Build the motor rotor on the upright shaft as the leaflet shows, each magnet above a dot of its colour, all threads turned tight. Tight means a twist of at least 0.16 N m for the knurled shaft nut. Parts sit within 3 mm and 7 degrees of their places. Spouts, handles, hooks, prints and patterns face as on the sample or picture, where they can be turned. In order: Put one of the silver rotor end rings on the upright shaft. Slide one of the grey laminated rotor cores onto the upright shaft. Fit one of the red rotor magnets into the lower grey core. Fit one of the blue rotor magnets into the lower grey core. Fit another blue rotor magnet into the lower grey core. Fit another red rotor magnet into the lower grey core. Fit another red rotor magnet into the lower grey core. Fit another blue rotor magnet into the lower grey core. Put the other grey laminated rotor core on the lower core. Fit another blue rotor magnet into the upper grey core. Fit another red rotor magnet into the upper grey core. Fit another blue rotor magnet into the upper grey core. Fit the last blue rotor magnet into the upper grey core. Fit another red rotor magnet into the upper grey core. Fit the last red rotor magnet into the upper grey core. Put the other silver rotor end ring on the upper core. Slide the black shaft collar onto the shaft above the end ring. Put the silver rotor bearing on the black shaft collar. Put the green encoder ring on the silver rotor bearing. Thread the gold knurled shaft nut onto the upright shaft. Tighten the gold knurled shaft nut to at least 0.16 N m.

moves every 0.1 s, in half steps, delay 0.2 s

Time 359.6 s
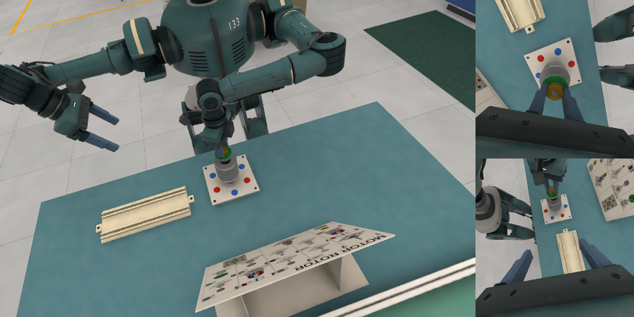C552 R408613362548586515529501404091e339597407 L470653375501600501546499589030e542591395

L500500500500608502500
L500500500500608500500
L500500500500608500500
L500500500500608500500
L500500500500608500500
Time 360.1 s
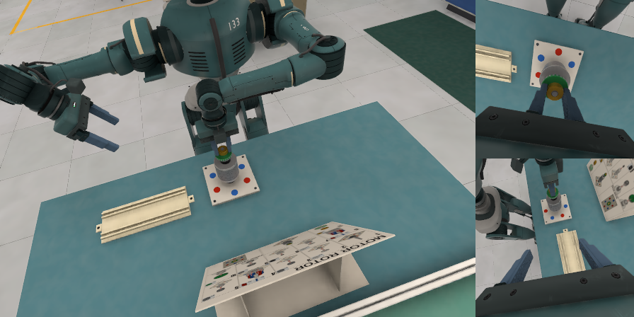C552 R408613362548586515529501404091e339597407 L470653375501600501600499507030e542593395

L500500500500608502500
L500500500500602500500
L500500500500572500500
L500500500500544502500
L500500500500528502500
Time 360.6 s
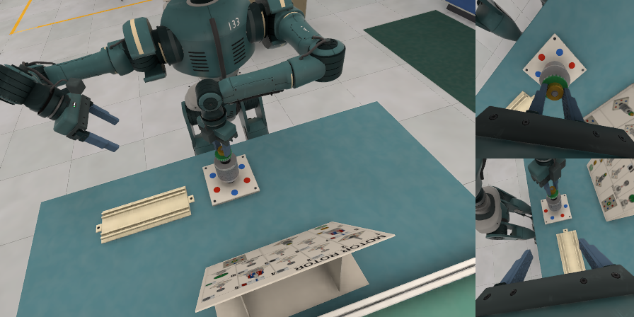C552 R408613362548586515529501404091e339597407 L470653375501600501567500426030e542594394

L500500500500524500500
L500500500500524500500
L500500500500524502500
L500500500500514500500
hold
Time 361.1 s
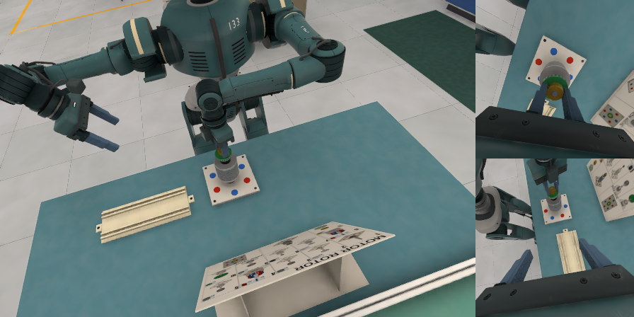C552 R408613362548586515529501404091e339597407 L470653375501600501547500412030e543595394

hold
L500500500500500500510
L500500500500500502508
hold
L500500500500500500500
L500500500500484500500
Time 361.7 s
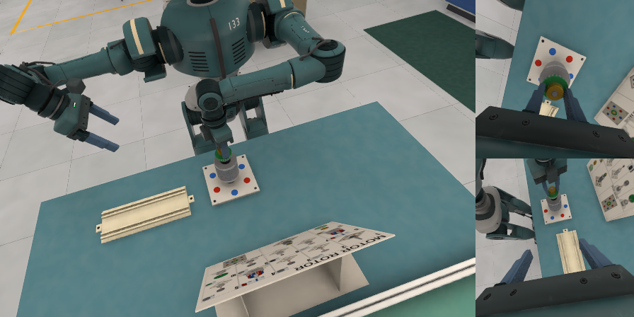C552 R408613362548586515529501404091e339597407 L470653375500600501545501411038e543595395

L500500500500454500500e500492500
L500500500500424500500
L500500500500406500500
L500500500500394500500
L500500500502392500500
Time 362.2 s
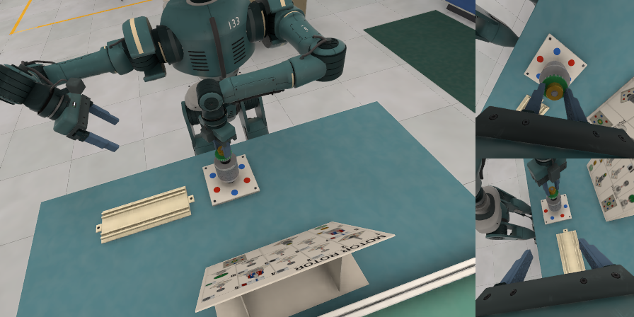C552 R408613362548586515529501404091e339596407 L470653375500600501577500437038e543594395

L500500500502392500500
L500500500500392500500
L500500500500392500500e498488500
L500500500500392500500
L500500500500394500500
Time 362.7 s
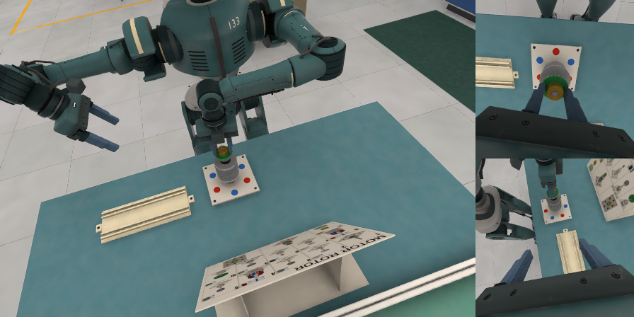C552 R408613362548586515529501404091e339596407 L470653375501600501591499542038e543592395

L500500500500394500500
L500500500500392500500
L500500500500392500500
L500500500500390500500
L500500500500392500500
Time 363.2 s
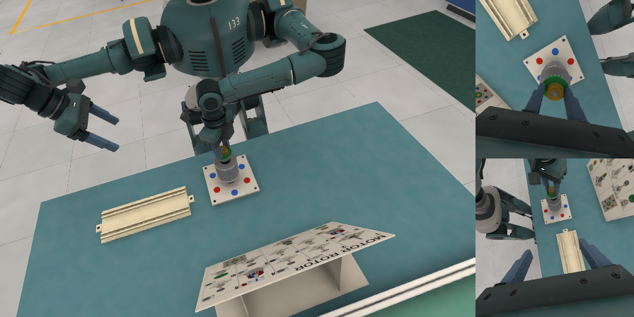C552 R408613362548586515529501404091e339596407 L470653375501600501513499599038e542590395

L500500500500392502500
L500500500500392502500e500488502
L500500500500392500500
L500498500500392500500
L500500502502394500500
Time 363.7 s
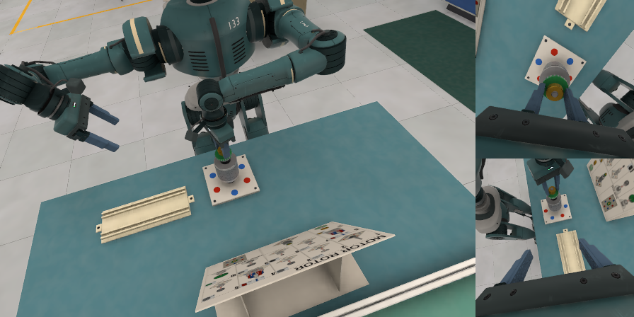C552 R408613362548586515529501404091e339597407 L470653375500600500422500563038e542588395

L500500502502392500500
L500500500500392500500
L500500500500394500500
L500500500500392500500e494482501
L500500500500392500500
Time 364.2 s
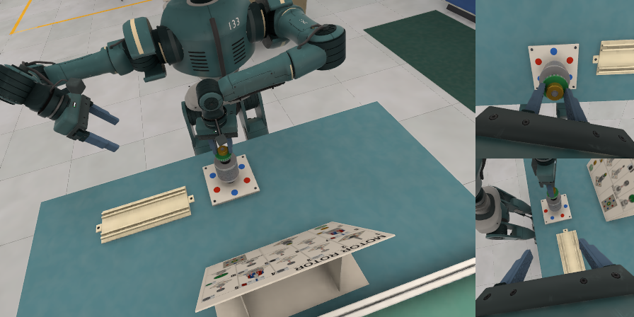C552 R408613362548586515529501404091e339597407 L470653375500600501402500478038e542585395

L500500500502392500500
L500500500502392500500
L500500500500398500500
L498500500500414500500
L498500500500438500500
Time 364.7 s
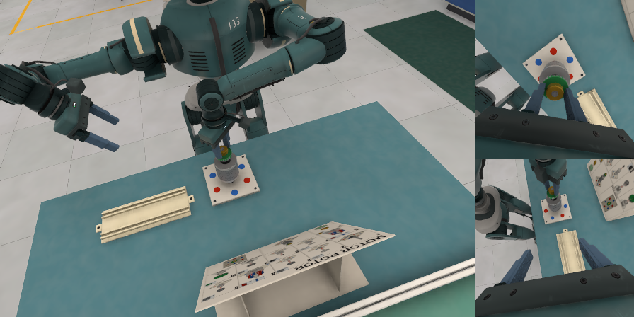C552 R408613362548586515529501404091e339597407 L471653375500600501467501406038e541581396

L500500500500470500500
hold
hold
hold
L500500500500502500462
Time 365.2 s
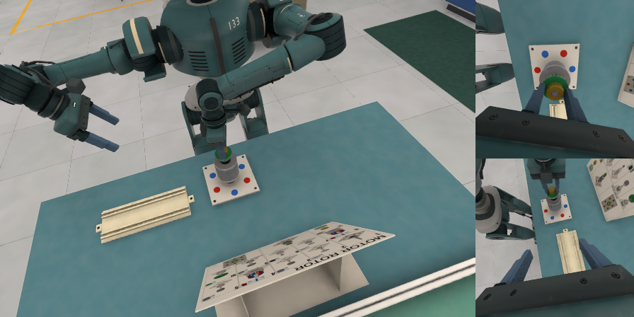C552 R408613362548586515529501404091e339597407 L470653375500600501503501400038e540580396

hold
L500500500500500500500
hold
hold
hold
L500500500500512500500
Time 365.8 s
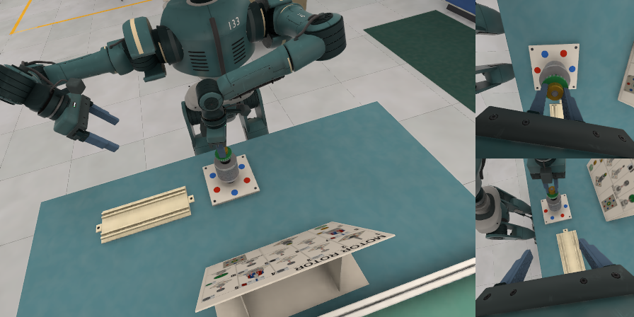C552 R408613362548586515529501404091e339597407 L470653375500600501503501400028e540580396

L500500500500534500500
L500500500500548500500
L500500500500552500500
L500500500500556500500
L500500500500564500500
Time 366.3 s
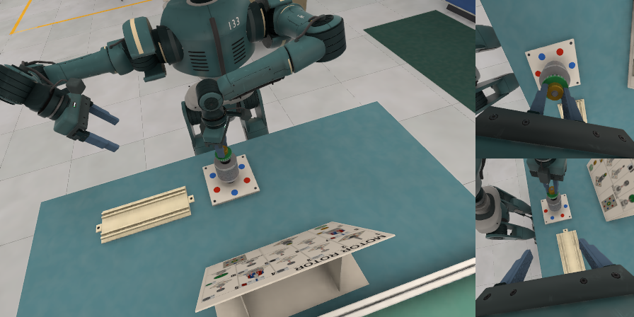C552 R408613362548586515529501404091e339597407 L470653375500600501472501404028e541581396

L500500500500558500500
L500500500500540500500
L500500500500526500500
L500500500500522500500
L500500500500522500500
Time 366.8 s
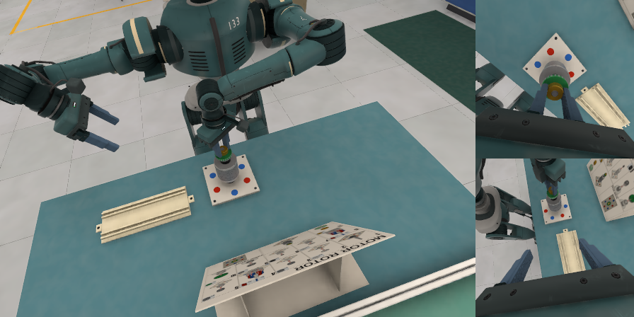C552 R408613362548586515529501404091e339597407 L470653375500600501433501425028e541583395

L500500500500522500500
L500500500500532500500
L500500500500552500500
L500500500498564500500
L500500500498568500500
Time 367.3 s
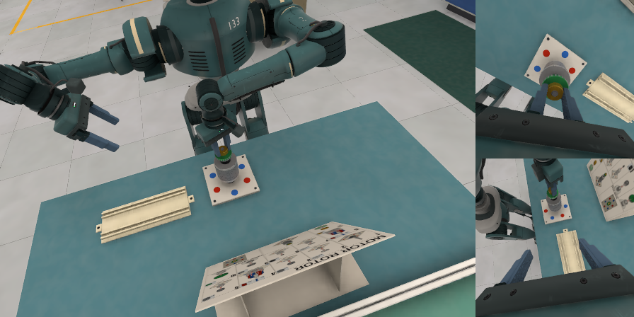C552 R408613362548586515529501404091e339597407 L470653375500600501414501449028e541585395

L500500498500568500500
L500500498500568500500
L500500498498568500500
L500500498498568500500
L500500498498558500500
